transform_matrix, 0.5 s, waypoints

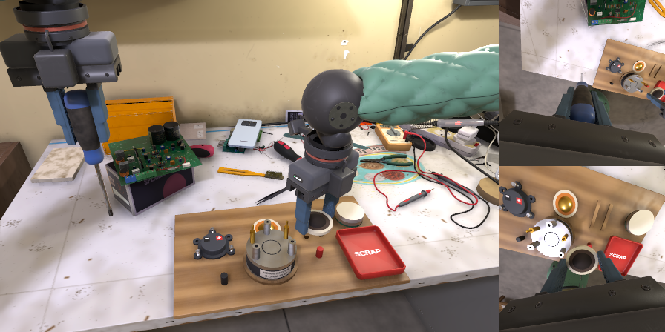R 644 -253 873, 0 0 -100, 12 -99 0, 56. L 784 44 1051, 0 1 -100, -36 -93 -1, 29. Camera 342 65 1261, 71 -43 -56, -52 -86 1
right matrix: 0.992 0.123 0.001 0.644 0.123 -0.992 0.005 -0.253 0.002 -0.005 -1.000 0.873; gripper: 0.056
left matrix: 0.933 -0.359 -0.002 0.784 -0.359 -0.933 0.007 0.044 -0.004 -0.006 -1.000 1.051; gripper: 0.029

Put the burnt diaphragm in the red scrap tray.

right matrix: 0.781 0.624 -0.002 0.609 0.624 -0.781 -0.002 -0.325 -0.003 0.000 -1.000 0.819; gripper: 0.051
left matrix: 0.934 -0.358 -0.002 0.785 -0.358 -0.934 0.007 0.044 -0.004 -0.005 -1.000 1.052; gripper: 0.000
